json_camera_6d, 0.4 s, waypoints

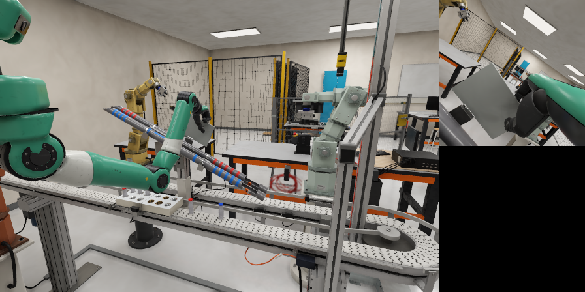R -81 -105 1247, 18 78 61, 33 -63 71, 16, tips 21 33 153, 23 83 155, 9 54 93. Camera 1560, -2 -97 -24
{"arm": {"position": [-0.081, -0.105, 1.247], "rotation": [-0.927, -0.074, 0.368, 0.330, -0.627, 0.706], "gripper": 0.016, "thumb": [0.021, 0.033, 0.153], "index": [0.023, 0.083, 0.155], "middle": [0.009, 0.054, 0.093]}}

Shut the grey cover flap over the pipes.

{"arm": {"position": [-0.107, -0.077, 1.210], "rotation": [-0.909, -0.088, 0.407, 0.372, -0.613, 0.697], "gripper": 0.021, "thumb": [0.021, 0.031, 0.153], "index": [0.022, 0.087, 0.155], "middle": [0.009, 0.054, 0.093]}}
